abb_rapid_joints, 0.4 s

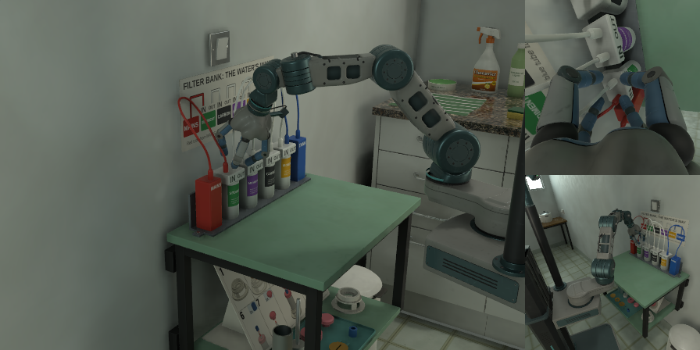R joints -2 -54 33 70 39 52 -113, 635 357 178, 47 2 -88, -60 74 -31, 46, tips 0 -34 158, 30 0 157, 0 31 157, -36 0 158. Torso joints 524. Camera -655 1367 719, 72 -61 -34, -64 -76 1
MoveAbsJ [-2.3,-54.0,33.2,70.0,38.8,52.4,-112.7], vmax, fine, tool0;
g_MoveTo 45.9;
Set_thumb [0.0,-34.0,157.9];
Set_index [30.5,0.0,157.4];
Set_middle [0.0,30.9,157.2];
Set_ring [-35.6,0.0,158.0];
Set_torso [524.3];

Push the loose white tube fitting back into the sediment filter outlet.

MoveAbsJ [-0.2,-67.4,18.9,85.6,46.0,53.4,-108.1], vmax, fine, tool0;
g_MoveTo 43.1;
Set_thumb [0.0,-31.0,157.9];
Set_index [30.2,0.0,157.5];
Set_middle [0.0,30.8,157.3];
Set_ring [-31.4,0.0,157.6];
